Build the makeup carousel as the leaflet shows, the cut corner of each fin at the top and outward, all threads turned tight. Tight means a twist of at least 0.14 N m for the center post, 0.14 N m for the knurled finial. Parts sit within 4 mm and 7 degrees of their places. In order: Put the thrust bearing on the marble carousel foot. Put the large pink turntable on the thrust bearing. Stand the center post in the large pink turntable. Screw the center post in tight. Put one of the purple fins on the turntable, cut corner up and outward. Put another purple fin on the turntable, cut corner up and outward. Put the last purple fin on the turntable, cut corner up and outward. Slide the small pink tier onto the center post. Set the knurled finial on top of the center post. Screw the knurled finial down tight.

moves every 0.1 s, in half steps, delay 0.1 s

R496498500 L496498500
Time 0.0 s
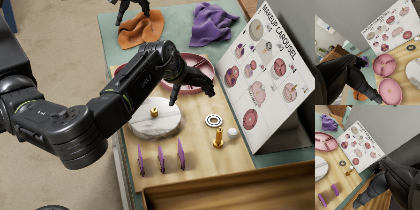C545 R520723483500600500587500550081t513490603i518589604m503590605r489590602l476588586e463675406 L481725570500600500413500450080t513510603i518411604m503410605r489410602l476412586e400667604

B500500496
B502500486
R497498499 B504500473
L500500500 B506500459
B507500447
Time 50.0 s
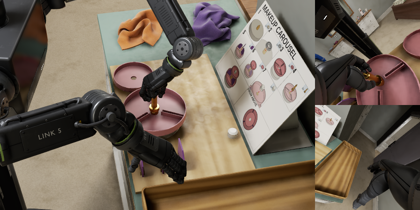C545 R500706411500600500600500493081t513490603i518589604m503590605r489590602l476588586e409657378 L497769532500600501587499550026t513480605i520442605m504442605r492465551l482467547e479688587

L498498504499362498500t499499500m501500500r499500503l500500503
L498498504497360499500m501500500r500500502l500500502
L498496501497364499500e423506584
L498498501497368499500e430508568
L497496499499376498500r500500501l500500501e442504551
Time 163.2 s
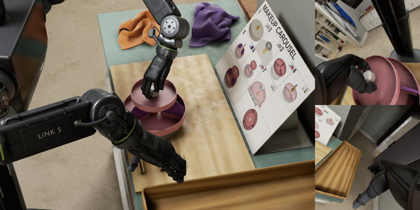C545 R500706411500600500600500493081t513490603i518589604m503590605r489590602l476588586e409658378 L497763532500600502535498594039t512487605i520436605m505434605r492466553l482467547e464688606

L497496499497378499500
L496494498496392498500l500500501
L495494496496400498500l501500502
L495496496497398499500
L498498497499392498500
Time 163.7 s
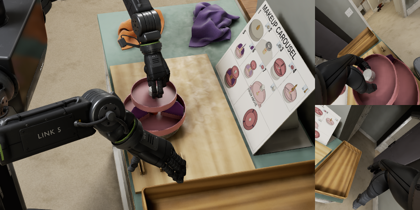C545 R500706411500600500600500493081t513490603i518589604m503590605r489590602l476588586e409658378 L496763533499600502451498587040t512487605i520435605m505434605r492466555l482467549e455689613

L502496499498382497500e518544491
L502496499500372496500e548532467
L502496499498372494500
Re503502501 L500498496500380496500e587494421
L496498493500390500500e605420381
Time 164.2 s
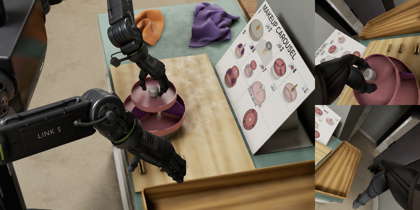C545 R500706411500600500600500493081t513490603i518589604m503590605r489590602l476588586e409658378 L496763532499600500401499516040t512487605i520435605m505434605r492466555l482467550e464695606

L498498497503386501500e612350329
L500496504504374500500e591338300
L502494511509364499500e559370306
L500494507507366500500t500497500i500502500m501502500e530408331
L498494504504402500500t500494500i500505500m501505500e511442377
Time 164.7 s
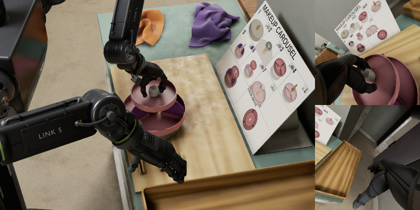C545 R500706410499600500600501493081t513490603i518589604m503590605r489590602l476588586e409658378 L496763532499600498427498432040t512487605i520435605m505434605r492466555l482467550e481669570

L498496504504446500500e502462425
L499498506503480501500t500495500i500505500m500505500e499478461
L498498504t500495500i500505500m500505500
Lt500495500i500505500m500505500e498490485
Lt500499500i499500500m500505500
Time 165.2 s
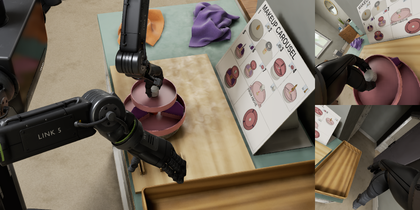C545 R500706411500600500600500493081t513490603i518589604m503590605r489590602l476588586e409657378 L497762532500600500454500411026t513480605i520441606m506442605r492466555l482467550e481663560

Lm500505500
L497500502500506500500t501494498i500504499m500502499
L497500502500542500500t501488497i500507499m499504498r500500498l500500498
L499500503500588500500t501487497i500508499m499505498
L497498502500620500500m500505498r500500497e482496576
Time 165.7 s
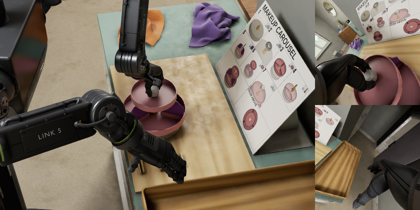C545 R500706411500600500600500493081t513490603i518589604m503590605r489590602l476588586e409658378 L497763532500600500442500418023t513479604i520442605m505444605r492466554l482467549e480661561

L497498502500634500500t500487497i499507498m500505498l500500498e475524628
L497498502497636499500t501486497i499508498m500506498r500500498e458552672
L497498502497638499500t501485496i499509497m500508497r500500498l501500498e436568686
L497498502497638499500r500500498l501499498e415572675
L496498500499636498500r500500498e410564645
